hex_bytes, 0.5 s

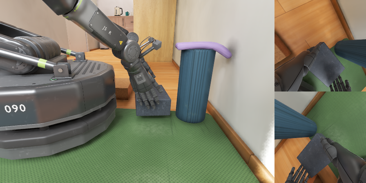R 41 199 655, 12 38 92, 39 83 -39, 30, tips 55 104 74, 27 143 97, 4 154 101, -18 145 97, -40 121 88. L 46 197 757, 18 43 -88, -26 -85 -47, 30, tips 56 -104 75, 27 -144 97, 4 -153 102, -18 -145 98, -40 -122 87. Camera 372, 0 34 94, 100 0 0

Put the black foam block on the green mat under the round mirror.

7A3A402FC6EC8E6874B268008008008008008008008008008008008008028117E4809A89D287B4715868B1B8008008008028038018008008008087F97F48007FB7F2
